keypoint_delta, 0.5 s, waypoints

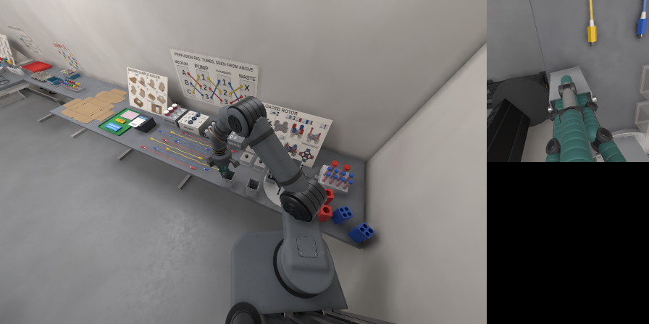R -104 749 492, 1 100 1, -16 -1 99, 17. Base. Camera 1633, 0 79 61, 100 0 0

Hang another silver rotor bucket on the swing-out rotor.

R500478500498500516504500484 B500500500
